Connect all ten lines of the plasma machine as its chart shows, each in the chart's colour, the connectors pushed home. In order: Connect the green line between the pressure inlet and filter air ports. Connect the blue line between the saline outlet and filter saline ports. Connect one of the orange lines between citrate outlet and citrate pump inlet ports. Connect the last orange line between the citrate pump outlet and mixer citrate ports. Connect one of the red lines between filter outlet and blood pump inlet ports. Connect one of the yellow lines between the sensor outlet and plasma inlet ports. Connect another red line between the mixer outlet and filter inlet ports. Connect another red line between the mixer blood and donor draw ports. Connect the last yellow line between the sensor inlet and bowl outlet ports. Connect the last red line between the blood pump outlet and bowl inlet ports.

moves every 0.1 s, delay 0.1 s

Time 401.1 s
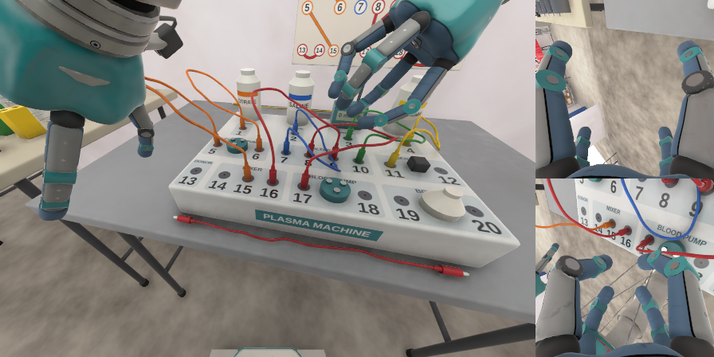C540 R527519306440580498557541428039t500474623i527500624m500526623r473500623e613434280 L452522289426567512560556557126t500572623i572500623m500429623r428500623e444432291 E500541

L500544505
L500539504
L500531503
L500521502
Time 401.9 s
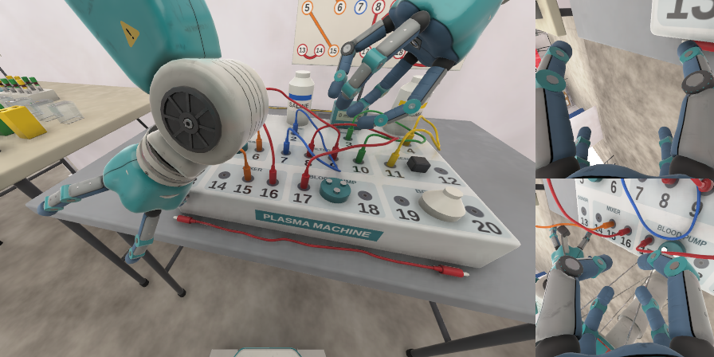C540 R527519306440580498557541428039t500474623i527500624m500526623r473500623e613434280 L452548292426567512560556558126t500572623i572500623m500429623r428500623e450454296 E500541

hold
hold
L501506498501496500500
L502514497502493500500
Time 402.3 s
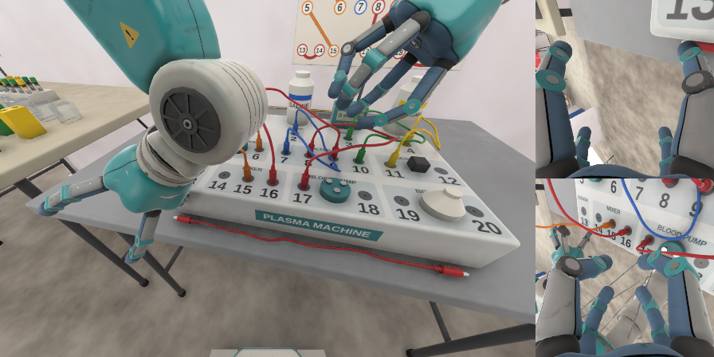C540 R527519306440580498557541428039t500474623i527500624m500526623r473500623e613434280 L452548292427567512560556558126t500572623i572500623m500429623r428500623e450454296 E500541

L502516496502493500500
L502514497501495500500
L501511498
L500507498
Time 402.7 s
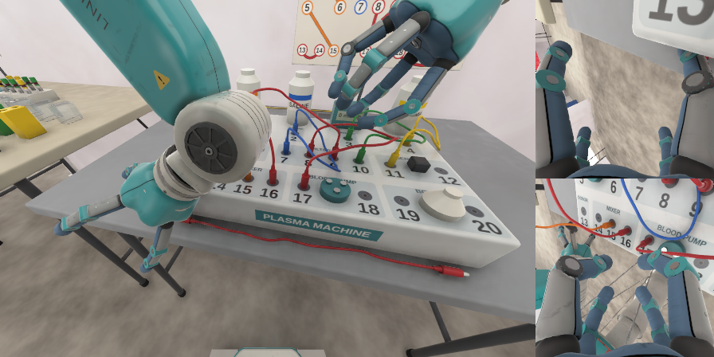C540 R527519306440580498557541428039t500474623i527500624m500526623r473500623e613434280 L453554291426566507554554564126t500572623i572500623m500429623r428500623e451460297 E500541

L500502496
L499500493
L499499491
L499499490
